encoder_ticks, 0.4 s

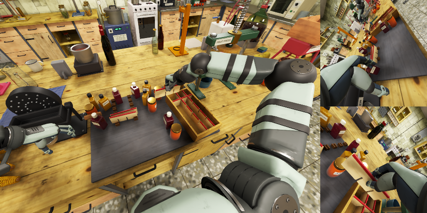R joints 128 52 57 108 53 13 -40, 563 -251 197, 11 1 -99, 99 6 11, 0, tips 13 33 105, 20 46 106, 5 46 106, -9 35 49. L joints 163 19 -22 121 -31 -28 -68, 424 248 207, 0 0 -100, -54 84 -1, 70, tips 12 2 105, 20 -80 105, 6 -81 105, -8 -34 55. Torso joints 720. Base. Head -21 50. Camera 126 -28 629, 60 -23 -77, -36 -93 0
3503,2635,2698,3277,2655,2191,1594,0,13,33,105,20,46,106,5,46,106,-9,35,49,3900,2260,1796,3427,1692,1734,1273,70,12,2,105,20,-80,105,6,-81,105,-8,-34,55,720,0,0,2048,1807,2616

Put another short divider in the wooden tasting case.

3550,2857,2630,3334,2623,2189,1402,0,14,42,102,19,41,104,5,42,104,-9,35,49,3899,2260,1796,3427,1692,1734,1273,70,12,2,105,20,-80,105,6,-81,105,-8,-34,54,720,0,0,2048,1809,2616
